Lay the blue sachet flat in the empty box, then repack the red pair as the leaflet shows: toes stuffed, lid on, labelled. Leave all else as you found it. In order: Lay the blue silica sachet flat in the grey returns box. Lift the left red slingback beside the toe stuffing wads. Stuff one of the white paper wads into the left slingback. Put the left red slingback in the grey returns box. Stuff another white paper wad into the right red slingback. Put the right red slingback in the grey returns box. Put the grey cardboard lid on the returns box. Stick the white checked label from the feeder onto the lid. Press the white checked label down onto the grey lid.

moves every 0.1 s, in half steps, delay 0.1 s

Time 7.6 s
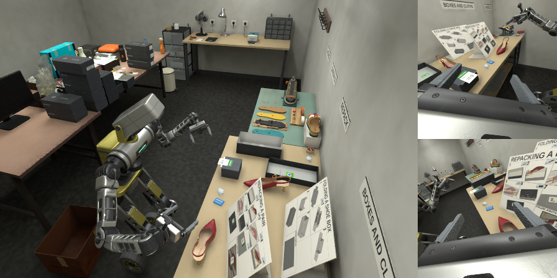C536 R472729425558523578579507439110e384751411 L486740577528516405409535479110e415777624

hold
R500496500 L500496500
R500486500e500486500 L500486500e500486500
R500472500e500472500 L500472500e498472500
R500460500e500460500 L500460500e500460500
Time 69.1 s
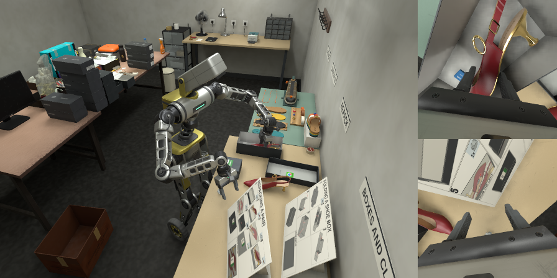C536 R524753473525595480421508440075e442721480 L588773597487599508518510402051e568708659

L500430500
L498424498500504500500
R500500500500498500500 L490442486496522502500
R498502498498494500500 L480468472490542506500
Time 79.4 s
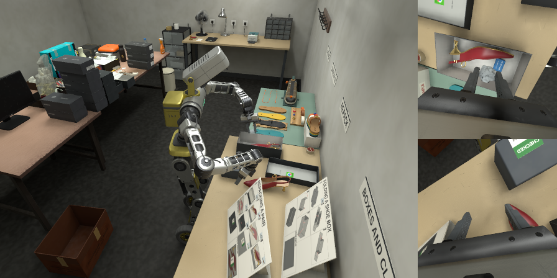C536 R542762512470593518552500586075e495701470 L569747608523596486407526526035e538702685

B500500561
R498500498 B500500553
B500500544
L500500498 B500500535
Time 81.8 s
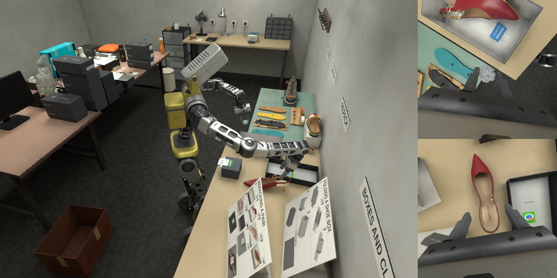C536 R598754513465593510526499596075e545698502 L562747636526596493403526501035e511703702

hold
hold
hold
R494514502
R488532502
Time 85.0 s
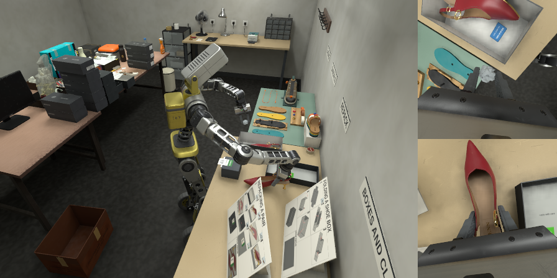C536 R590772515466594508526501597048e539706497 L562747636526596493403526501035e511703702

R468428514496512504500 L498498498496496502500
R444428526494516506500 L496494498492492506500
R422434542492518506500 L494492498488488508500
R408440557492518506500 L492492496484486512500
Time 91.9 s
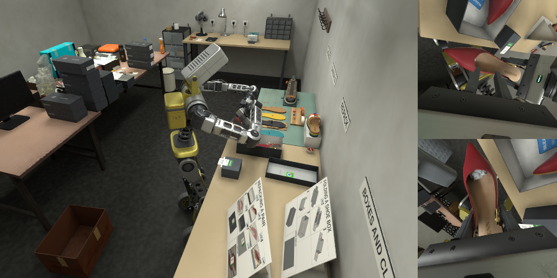C536 R538737608440579516559557442054e554706530 L550731629456565438517439423031e513704700

R518484520516546522500 L512462498542456512512
R518482518518548524500 L512466498540454510500
R518482518520548522500 L512468500538454508500
R520482518524546520500 L510470500536452506500
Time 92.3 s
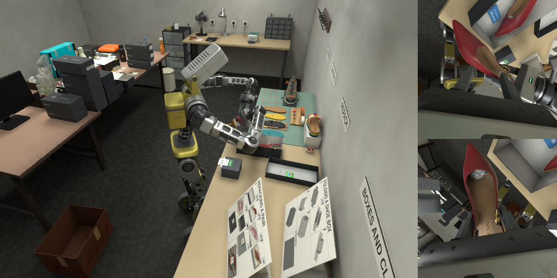C536 R542733613440566545527570434054e550710521 L553723629469580449548466419057e515694701

R520482518530544520500 L510472500534450504500
R522486516534540516500 L512472500532448502500
R522488514538536510500 L512476500528448502500
R518494512536530502500 L510480500522456500500
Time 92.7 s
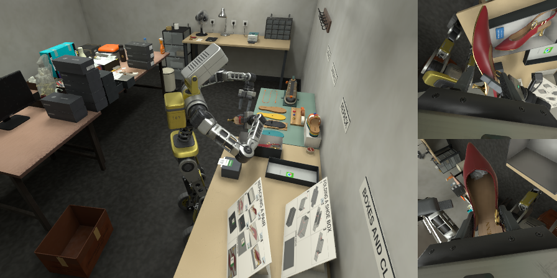C536 R547730616452545575496585447054e542717511 L556717629483591462576488436057e517684701

R514500508530520496500 L506488500516468498500
R508502506522512494500 L504492500510480498500
R506502504514506494500 L502496500504490500500
R502502502 L502500500502496500500
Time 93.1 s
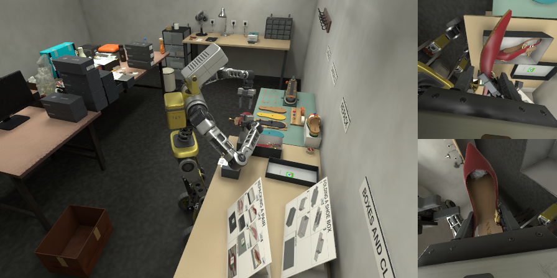C536 R550730618466526590490594469054e534724506 L557713629493595471590494456057e518679700

R500500500504500498500
R500500500 L500500500
hold
hold
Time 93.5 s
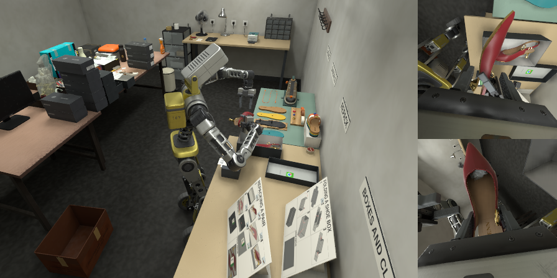C536 R550730618467524592492596472054e533725506 L558713629493596472590494458057e518679700

L498518496500496504500
L498540492502494508500
L496558486
L494564482500500502500
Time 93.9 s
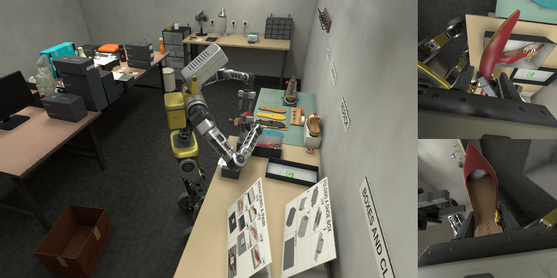C536 R550730619467524591491596472054e533725506 L557719628491596473592497460057e519680699

L492558484
L494546486
L496536488
L498528492
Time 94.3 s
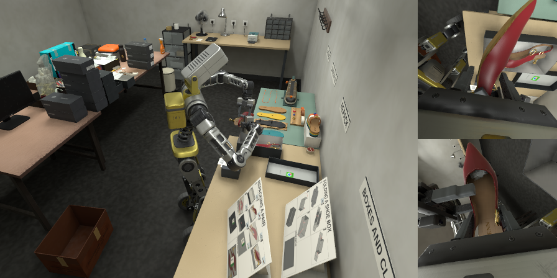C536 R550730619467524591491596472054e533725506 L556731624490596472592498460057e519686698

L498516496
hold
hold
L500500500500500500460
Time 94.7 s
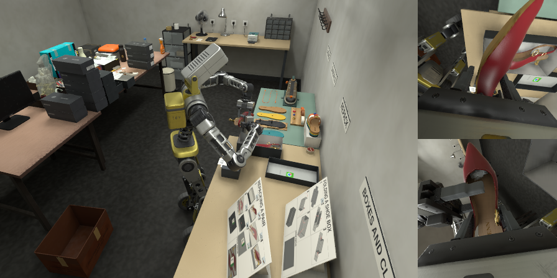C536 R550730619467524591491596472054e533725506 L556734624490596472592498460057e520688697

L500500500500500500460
L500500500500500500460
hold
hold
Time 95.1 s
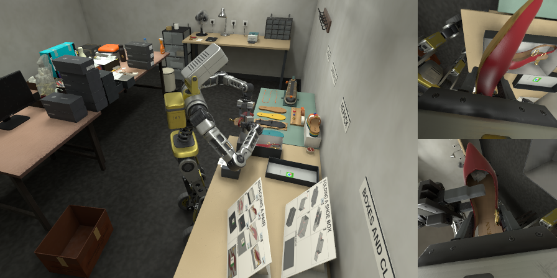C536 R550730619467524591491596472054e533725506 L556734624490596472592498460041e520688697

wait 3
R500500498500500500510
R500500498500500500503
R502498496500500500520
R502498492
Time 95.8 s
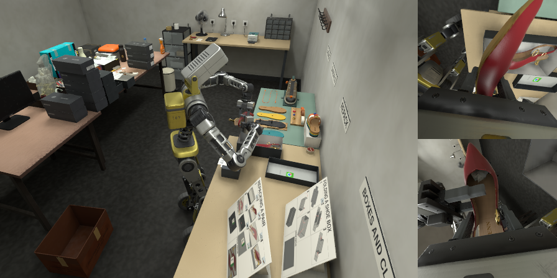C536 R550730618467524591492596472057e533725506 L556734624490596472592498460041e520688697

R506496480
R512492464
R518486448
R524482432
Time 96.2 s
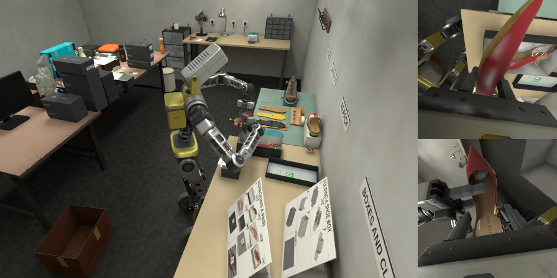C536 R552728612467524591491596472075e532724503 L556734624490596472592498460041e520688697

R530482428498502498500
R532486430492504496500 L502500500
R546500438480508490500 L508508498502506498500
R570516448466512484500 L516520494502516498500
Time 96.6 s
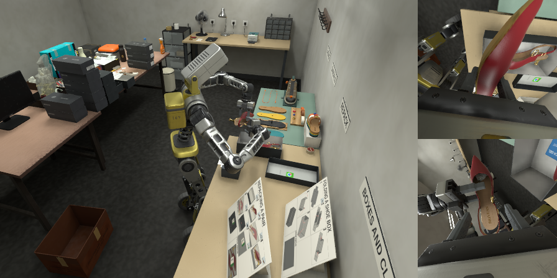C536 R559725597470529591493594468075e528718494 L556734624491596472591497460041e520688697

R588530455454516480500 L524526490504528498500
R596536463450520478500 L534528488506540498500
R594534465448522476500 L538526486508550498500
R588532467448520476500 L542522484510556498500
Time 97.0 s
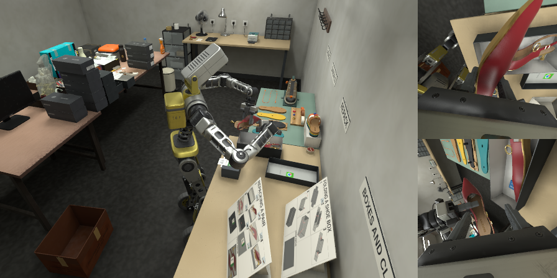C536 R578732588488561578500579439075e534709493 L562740621486597479579498438041e524690691

R582530468448520474500 L546518482510558498500
R576528468448520474500 L548518482508556500500
R570526464448522476500 L548518480506554500500
R566524462448522476500 L550520480506552498500
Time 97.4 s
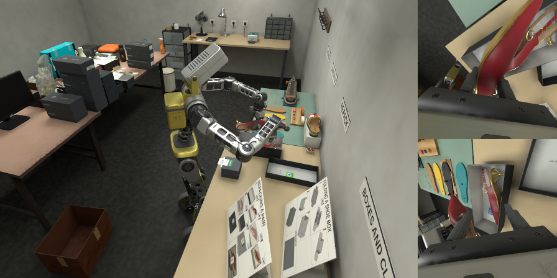C536 R595738581511586549501549413075e542703499 L572744617479598493546503411041e532689675

R558524464454518478500 L544520482506542498500
R544522472466512482500 L532518486504528498500
R528518480480508490500 L522512492502518496500
R516512490488504494500 L512508496500510496500
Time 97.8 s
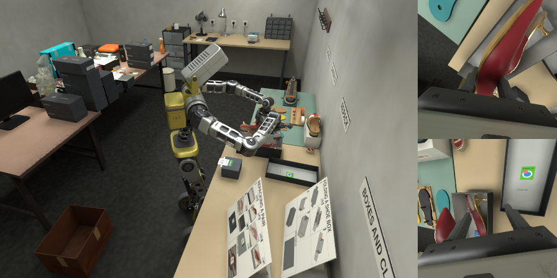C536 R606743574528594520495522403075e547699505 L580749614479598502520506402041e536689659

R508508494 L506504498500504498500
hold
R502502500
L500498498500502500500
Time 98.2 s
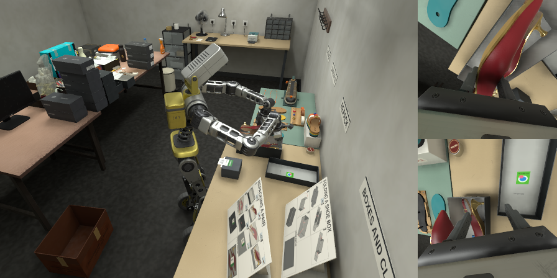C536 R608744573530594516494518402075e548699507 L582750613481598503517506402041e536690657

hold
R500500500498502500500
hold
R500500500500500500500
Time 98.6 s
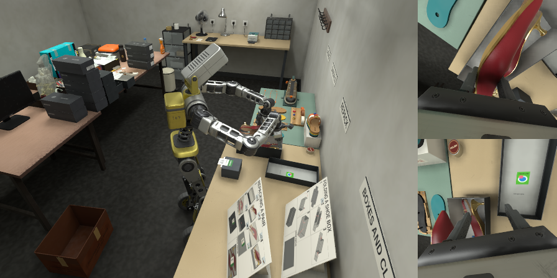C536 R608745573530594515493518402075e548700507 L582750613481598503516506402041e536690656

hold
hold
L506512504508502504500
L510528506516506506500
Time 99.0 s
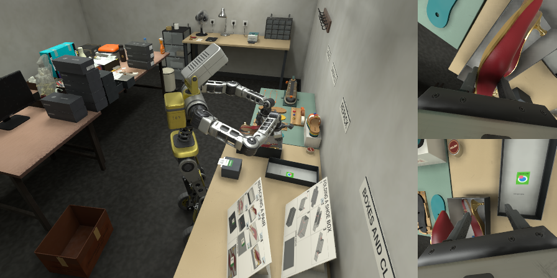C536 R608745573530594515493518402075e548700507 L582750613480598503516506402041e536690656

L506542502512506504500
L504550500
L502556502
L500556500500500498500
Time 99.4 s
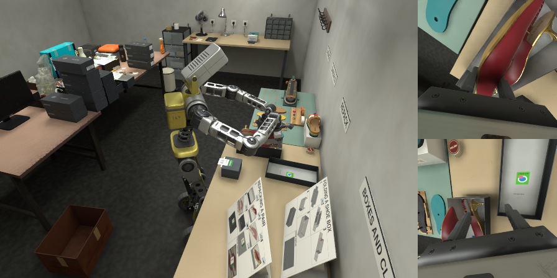C536 R608745573530594515493518402075e548700507 L583760614478597511513514402041e536693647

L500552498
L500546500500500496500
L500538500498500492500
L500532500498500490500
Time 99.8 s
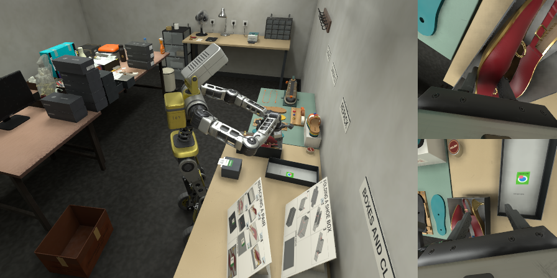C536 R608745573530594515493518402075e548700507 L583771614480597510513513402041e534699644

L500524500496500490500
L500520500496500488500
L502514500496500486500
L502510500496500484500
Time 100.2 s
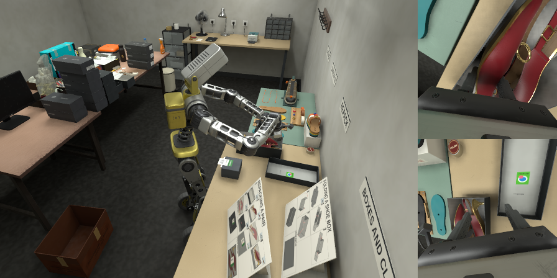C536 R608745573530594515493518402075e548700507 L583776614489599508514509401041e534702650

L502506500496500484500
L500504500496500486510
L500502500496500490500
hold
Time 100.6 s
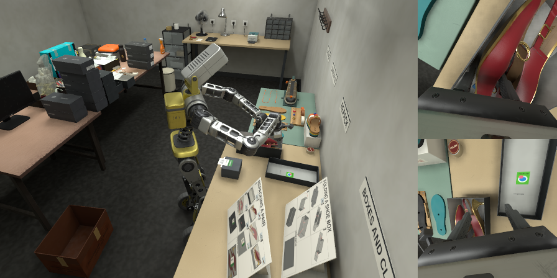C536 R608745573530594515493518402075e548700507 L583778614500600505515505401050e533702658

hold
hold
hold
hold
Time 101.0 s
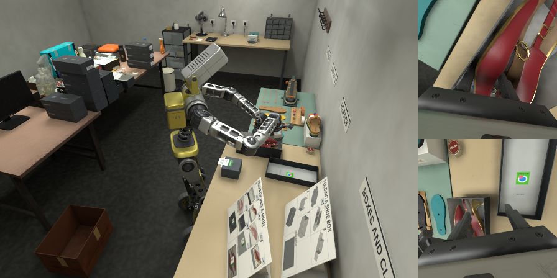C536 R608745573530594515493518402075e548700507 L583778614501600504515504401050e533702659

hold
hold
L500488500
L500476500
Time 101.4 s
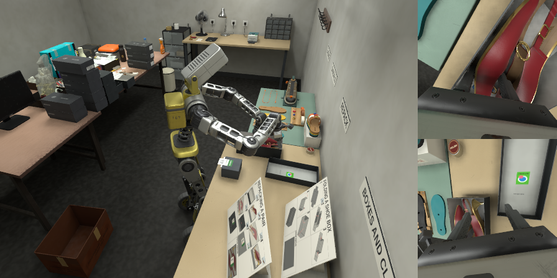C536 R608745573530594515493518402075e548700507 L583778614501600504515504401050e533702659

L500468498
L500468498
L500462498
L500454498
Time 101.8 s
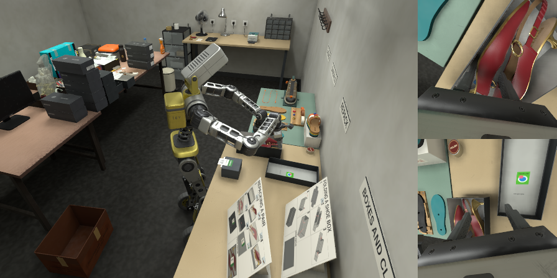C536 R608745573530594515493518402075e548700507 L583771614501600504515504401051e534699661

L500440498
L498430500
R500502498 L500434504
R500504492500500500482 L500448508500500496500
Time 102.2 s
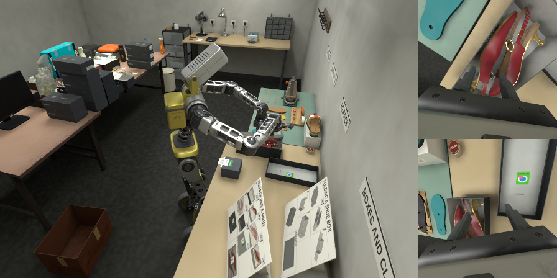C536 R608745573530594515493518402075e548700507 L583757614501600504515504401051e535693664

R502516472498504498500 L498462526500500492500
R504526450494508496473 L498470548498500488500
R508538424490512496500 L494476566496500484500
R509542404486516494486 L490480574496502482500
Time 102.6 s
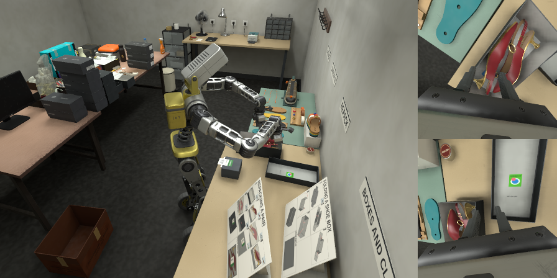C536 R609749565532594511490515402034e546700504 L583749621508600503515502401051e533687672

R507542388484520492500 L488482576498502482500
R507538386484522490500 L486482572498500484500
R509538392484520490500 L486482564498500486500
R509538408486516490500 L488484554498500490500
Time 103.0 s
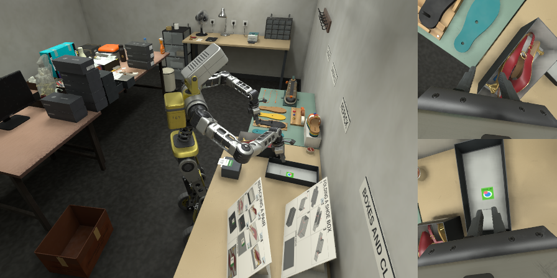C536 R610758541538592495475505403020e539701494 L580745637521598501515498401051e525685691

R510532436492512494500 L490488538498500494500
R508526460496508496500 L494494522500500496500
R506518480 L498496512
R504510490 L500498506500500498500
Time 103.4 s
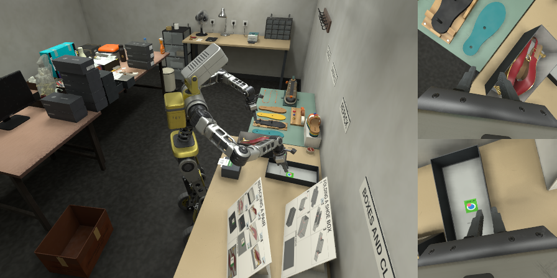C536 R612764529541590487468501405020e535702491 L578743644526597500514496401051e518684699

R502504496498500500500 L500498504
R500502498
hold
hold
hold
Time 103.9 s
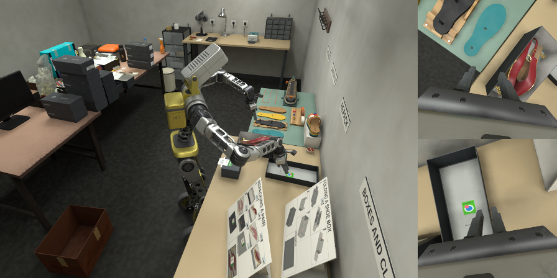C536 R613765527541590486468500405020e535702491 L578743645527596500514496401051e518684700

R508516498
R516534496
R522550494500502500500
R524554492
R522546492
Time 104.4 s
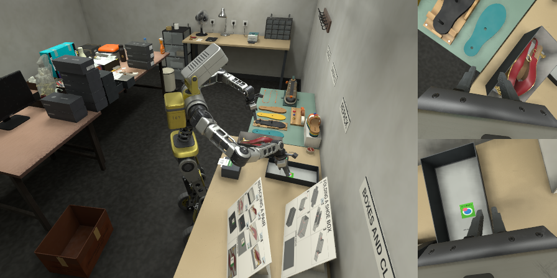C536 R616772527541590486467500405020e536705493 L578743645527596500514496401051e518684700

R516536494
R514530496
R512524496
R506512496
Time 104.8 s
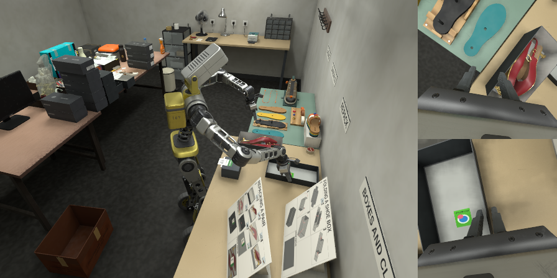C536 R620780525541590486467500406020e538709498 L578743645527596500514496401051e518684700

R500504498
R500500500
R500500500500500500493
hold
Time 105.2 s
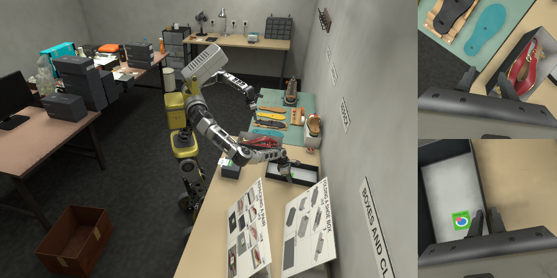C536 R620782525541590486467500406020e538710498 L578743645527596500514496401051e518684700

hold
R500500500500500500495
hold
R500500500500500500497
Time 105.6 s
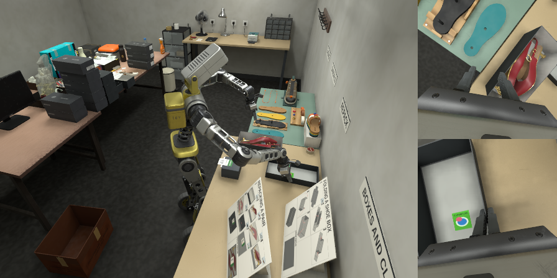C536 R620782525541590486467500406006e538710498 L578743645527596500514496401051e518684700

hold
hold
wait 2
R500478500500500500504e502484492
R500454500
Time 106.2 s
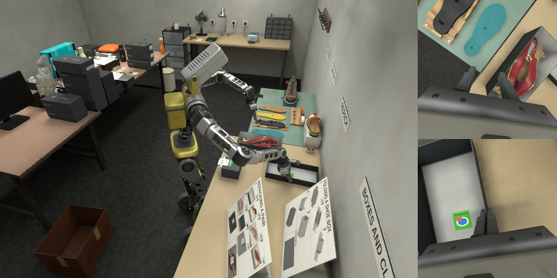C536 R620782525541590486467500406003e538710498 L578743645527596500514496401051e518684700

R500434502502496500500
R498426506504490502500
R488414520506476508500 L500492496496502502500
R476406538510462512500 L500484494490502504504
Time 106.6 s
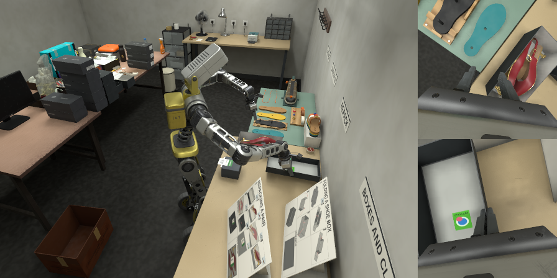C536 R620767526541591489473501404003e538704494 L578742645526596499514496401051e518684700

R462414556514450512500 L502472492482504506500
R450430570518442510500 L502462488474506510500
R446446578520438508500 L504452484466508514500
R446454580522438504500 L504448484460508516505
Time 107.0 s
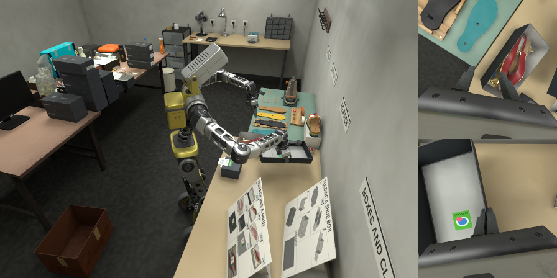C536 R611750539533593514511511401003e535697489 L579736642520597483511481402055e516683702

R446458578522440500500 L504442484456510516500
R448460576524440498500 L502438484454510518500
R450458574526442494500 L502434482452510520500
R450458574528444492500 L504432482452512520500
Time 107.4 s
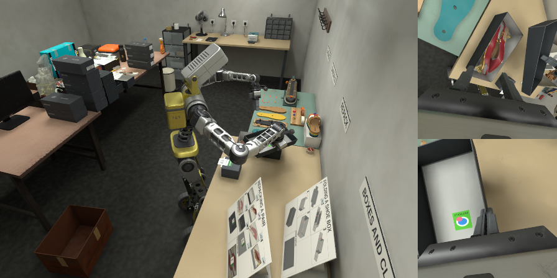C536 R600741555521589541553525419003e533696487 L579723639506587452509451413060e515685703

R450456572528444488500 L502434482452512520500
R452454568530444486500 L500434480452512520503
R454454566532448482500 L500438474454510520500
R456456564534452480500e500512504 L498442470458510520500
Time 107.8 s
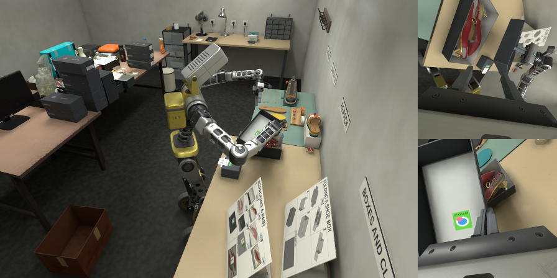C536 R589731570506576565583532454003e532697487 L580708635488564424512425435063e518687699

R462464554528460482500e504512508 L496456470466508516500
R472476540522472488500e504508506 L496472472476506510500
R482488524514484492500e502508504 L498486480486504506500
R490494512508492496500 L498492486494502504500
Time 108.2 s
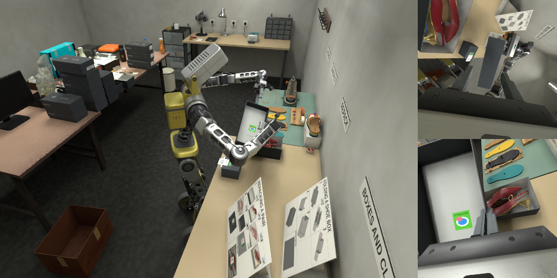C536 R582724581496562579595527484003e533699488 L579700629478544413517414452063e522690694

R494498506504496498500 L498496494498500502500
R498500504502498500500 L500498498498500500500
hold
L500500498
